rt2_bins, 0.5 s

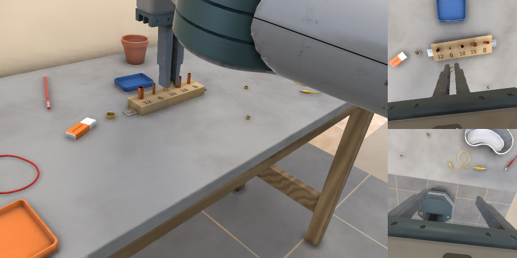R 567 -170 1070, 0 0 -100, 0 -100 0, 128. L 773 200 926, 4 -1 -100, 0 -100 1, 13. Camera 303 601 1194, 59 -61 -52, -68 -73 8

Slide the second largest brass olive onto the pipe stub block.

0 128 128 128 128 128 128 0 158 146 122 128 128 128 255
